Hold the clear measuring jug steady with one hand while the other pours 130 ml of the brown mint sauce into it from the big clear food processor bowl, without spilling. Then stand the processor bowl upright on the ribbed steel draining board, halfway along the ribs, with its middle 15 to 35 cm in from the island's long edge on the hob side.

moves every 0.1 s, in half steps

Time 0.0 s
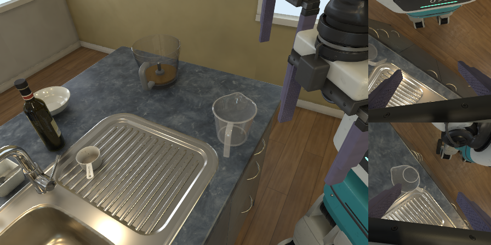C543 R549578389500600500524500403128e601541434 L545584323500600500524500403128e587533263

R500500500500500500496 L500500500500500500495
R498502504500502500500 L500502502502498498500
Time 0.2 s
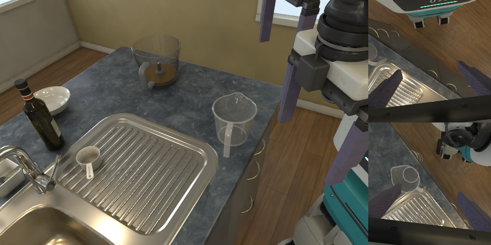C543 R549578389500600500523500403128e601541434 L545584323500600500524500403128e587533263

R496504508500506500492e491508512 L500508506504498496490
R489506518500512502500e485518521 L495516512506494494500
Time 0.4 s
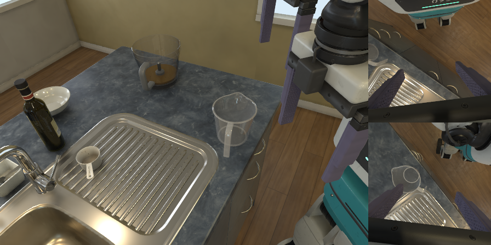C543 R548579390500600500520500402120e600542435 L545586324502600502525502403118e586533263

R483510527498516502496e483524529 L493524518510490492495
R476516537498524504500e487528529 L491532524515486487500
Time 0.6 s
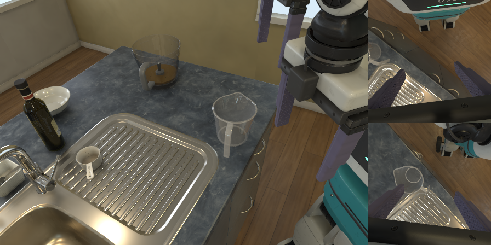C543 R546580394499600499513499401116e598545438 L544588326505600507530505405113e584534262

R472520547498530504497e497526528 L491540532519482483495
R468522553498534504500 L488546536521480481500
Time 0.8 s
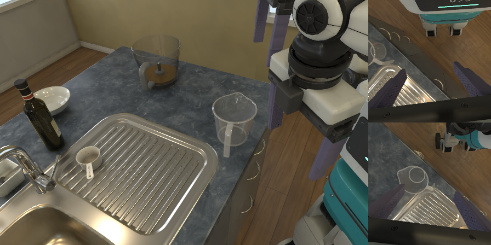C543 R543582399497600498501498400113e597548442 L543593330511598515537510408108e581536261

R466522555498536506496 L488546538523480481494
R465522557498538506500 L488548538523478481500
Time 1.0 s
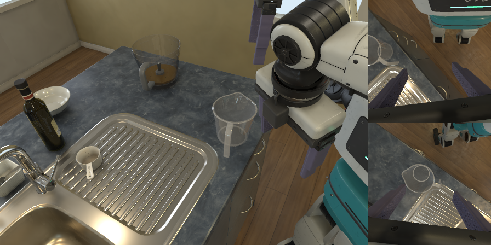C543 R539585405495600497487497401109e598551444 L541598334517596524545514412102e577539259

R465522557498538506496 L486548537523478481495
R465522557500536506500 L486546537525478481500e469532479
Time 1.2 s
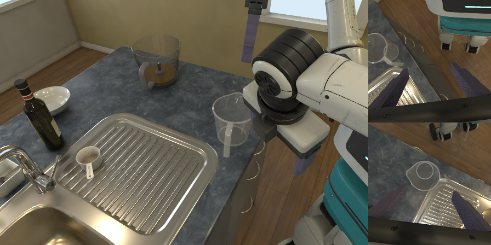C543 R536587410493600497476495403105e598554447 L540603337521593531551517416097e572543257

R465522557500536506496 L486546537525478481495
R466522555498536504500e508510506 L486546537523480481500
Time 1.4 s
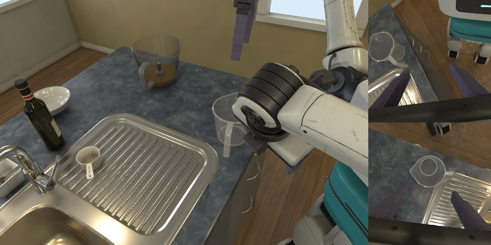C543 R531590418490599497460494409101e598556448 L538609342525586544562521424092e569547255

R463522556498536504496e518494493 L484546537523480481495
R465522559500538506500e518488491 L484544537523478481500
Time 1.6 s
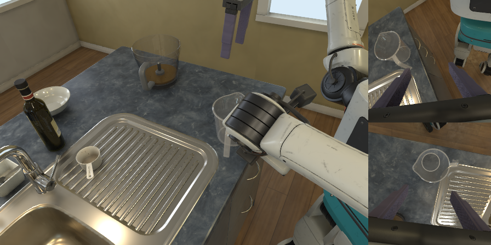C543 R527593424489599498447492415097e600556448 L536614347528580553569522431087e565552253

R467520557500538506496e510498498 L484544535523478481495
R467522557500536506500e502504502 L484544537523478481500
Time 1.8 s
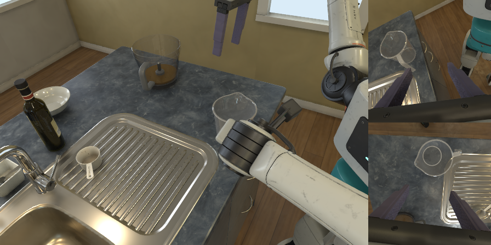C543 R524595430486599499436490424093e601555448 L535619351529573562576522439082e562557251

R465524557498536506496e498506504 L482544537523478481495
R463522556498536506500 L482544537523478481500
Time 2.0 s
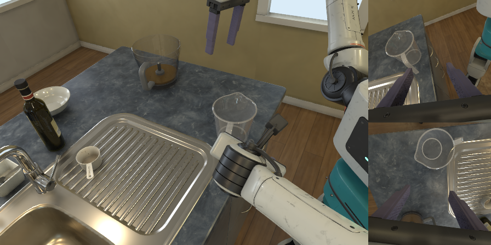C543 R520597437484599500426488434089e600556448 L533624355528565570582521447077e558563249

R465520559498538506496 L482544535525478481494
R465522559500538506500 L482544535525478481500
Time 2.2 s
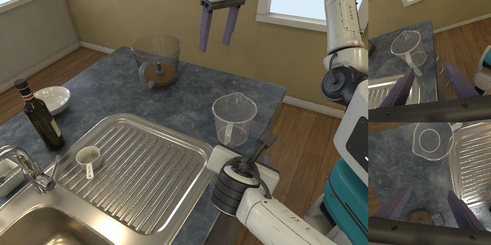C543 R516600443483598501418486445085e599556449 L531629359527556578588519456071e555570247

R465522557500536506496 L480542535523478481495
R465522557498536506500 L480542535523480481500
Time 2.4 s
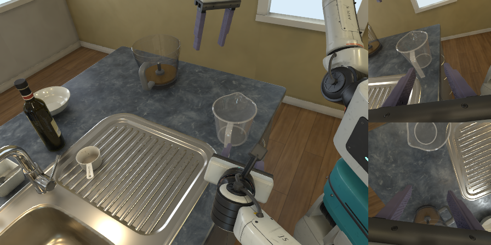C543 R513602448481598503413485454081e598557449 L529632362525550583591517463066e552579245

R465522559498536506497 L480542535523480481500
R467522559498538506500 L481542533523478481500
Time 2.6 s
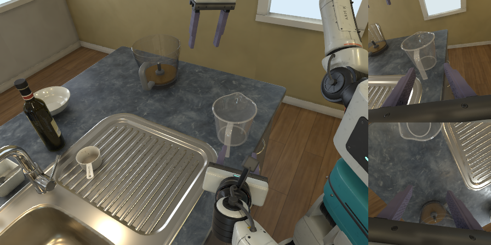C543 R508605456480598504406482470078e595557449 L527638367521538590596511473066e550588244

R467522557498538506496 L481542531521478481500e492582498
R465522557498536506500e474498497 L483536527519480483500
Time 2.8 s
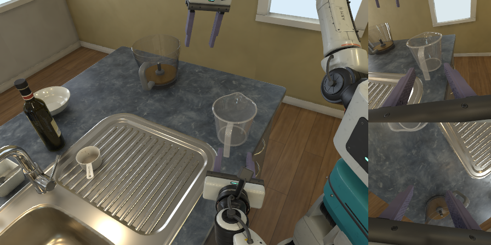C543 R505607462479597506403480484074e593558450 L525643370516530594598506482066e549598244

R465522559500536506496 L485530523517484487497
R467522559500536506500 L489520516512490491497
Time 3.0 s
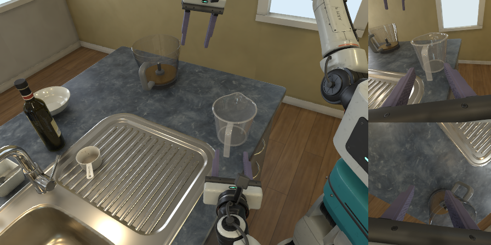C543 R501610468478597509402478498070e590558449 L523646372512523596599502487066e549605244

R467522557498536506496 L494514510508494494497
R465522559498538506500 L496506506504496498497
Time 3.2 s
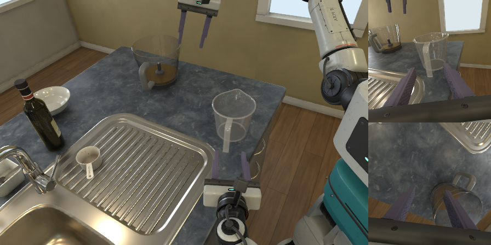C543 R498612475477597510404476512066e586559450 L523647373511521597599501489063e549610244

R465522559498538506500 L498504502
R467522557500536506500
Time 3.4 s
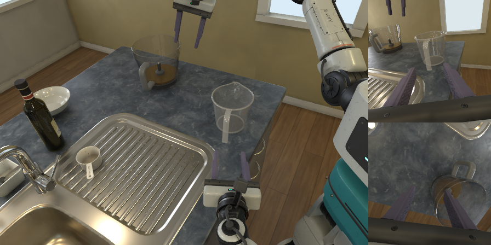C543 R494615481477597512407475526066e581560450 L522647373510521597599501489063e549611244

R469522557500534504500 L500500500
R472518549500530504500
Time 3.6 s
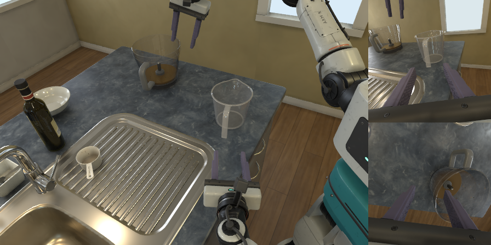C543 R491617487478596515411474538066e576561449 L522647373510521597599501490063e549611244

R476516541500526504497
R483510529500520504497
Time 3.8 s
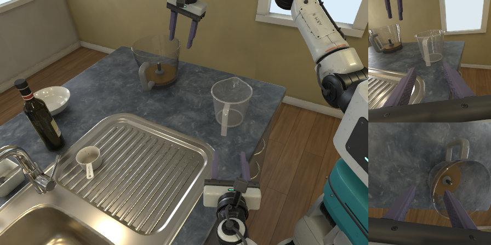C543 R488619491479596517415473546066e571562449 L522647373510521597599501490063e549611244

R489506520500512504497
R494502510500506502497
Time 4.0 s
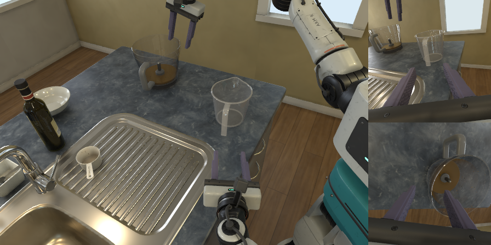C543 R488619493478596517417473549065e569563448 L522647373510521597599501490063e549611244

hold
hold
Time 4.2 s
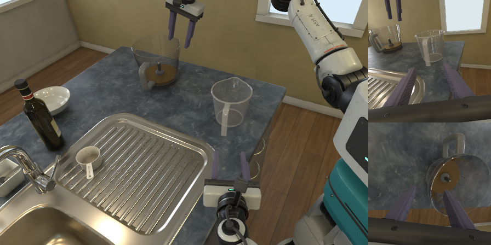C543 R487619493478596517418473550063e569563448 L522647373510521597599501489063e549611244

R500500500
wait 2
R498508502 L502500510500498498500
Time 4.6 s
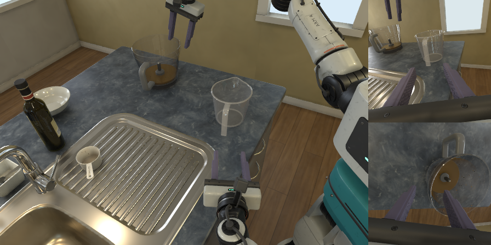C543 R487619493478596517418472549063e569563448 L522647373510521597599501489063e549611244

R494520506 L501500520500496500500
R490538510 L504500538502494500500
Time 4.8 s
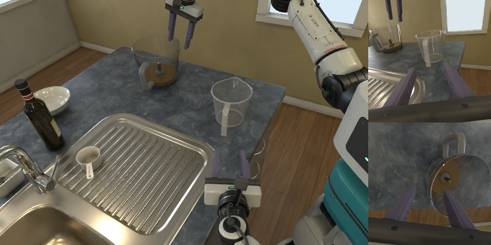C543 R487621494478596517418472549063e568564448 L523647375509521597600501491063e549611246

R486552509498500498491 L504500554502490500500
R485562511494500496500 L505498566502488500500
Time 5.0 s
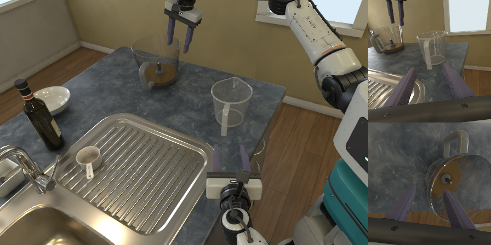C543 R486625494479596517417473549063e566567449 L523647379507520598600501493063e548613249

R485568511494500494476 L507498574504486500500
R488572509494500494500 L505500576504486500500
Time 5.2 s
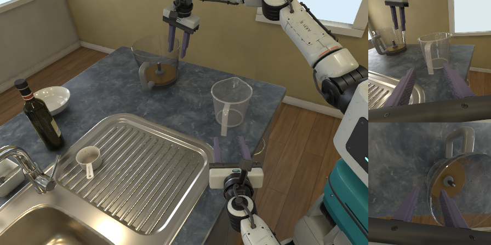C543 R484634496482597514417477550039e561571449 L524647389501519598600501499063e548616254

R490572506492500494497 L503502572502488502489
R492566504492500494500 L501504564
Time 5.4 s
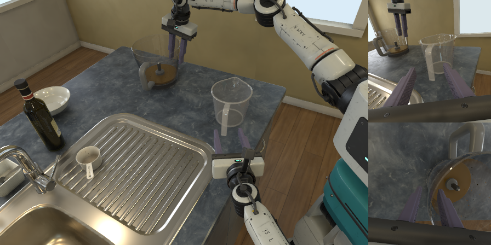C543 R483640496483598512416479551036e556575448 L524647396497518598600501503063e547618261

R492558504494500496500 L501504558502496500473
R494542502496500496500 L498506548
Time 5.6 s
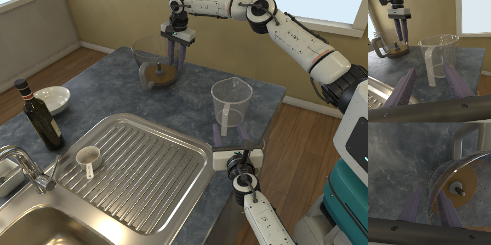C543 R482649497486599509416484551036e552580447 L524647404495517598600501505058e547620267

R498526502 L498506542500498500500
R498512500 L499506534
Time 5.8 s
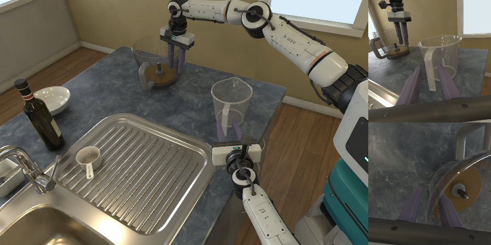C543 R482652497488599508416485552036e550582446 L524648409494517598600501505036e547621272

L501506526
R500500500 L499504518
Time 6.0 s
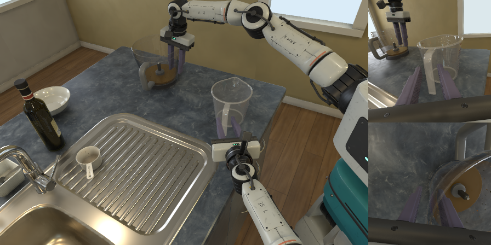C543 R482653497487599508416485551036e550582446 L524649412494517598600501506036e548621275

L497502512
R500500500498500500500
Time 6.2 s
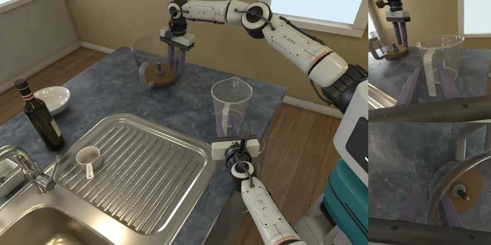C543 R482652497487599508416485551036e550582446 L524649413494517598600501506036e548621277

hold
R500500500
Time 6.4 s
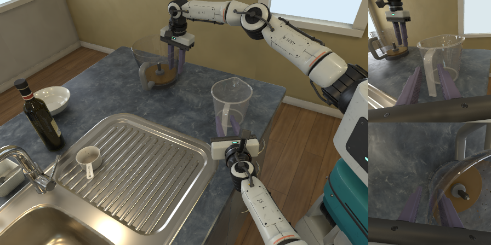C543 R482653497487599507416485552036e549583446 L524649413494517598600501506036e548621277

R500498500500500500464 L500500500500500500464
hold
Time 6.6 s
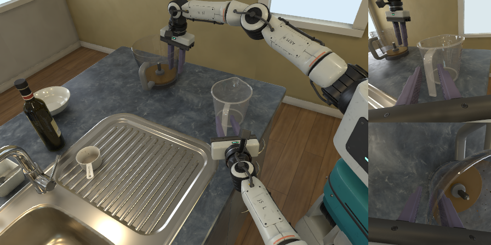C543 R482652497487599507416485552036e549583446 L524649413494517598600501506036e548621277

R500500500
hold
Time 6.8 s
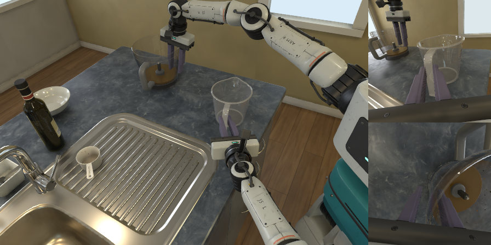C543 R482652497487599507416485552036e549583446 L524649413494517598600501506015e548621277

hold
hold
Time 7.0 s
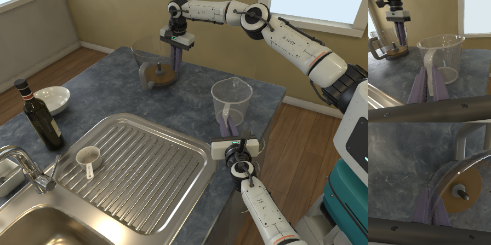C543 R482652497487599507416485552008e549583446 L524649413494517598600502506011e548621277

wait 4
R500494500
R500486500
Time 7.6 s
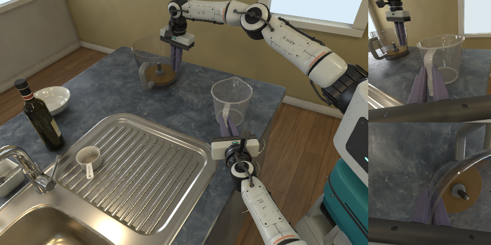C543 R482652497488599507416485552008e549583446 L524649414494517598600502506011e548621277

R500472498
R496460496500502502500
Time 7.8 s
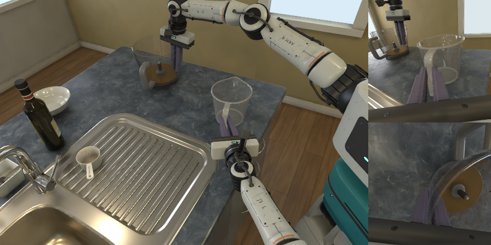C543 R482651497489599507415487552009e549583445 L524649414494517598600501506011e548621277

R492450492498506504500
R491442486496512506500
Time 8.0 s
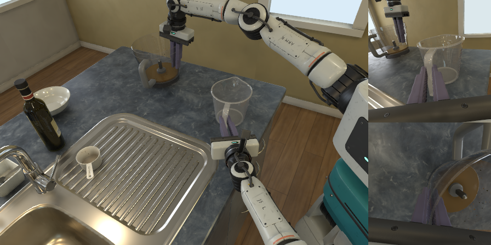C543 R482646496490599505416489554009e547582444 L524649414494517598600501506011e548622277

R485442477494518508500
R483448469492522508500
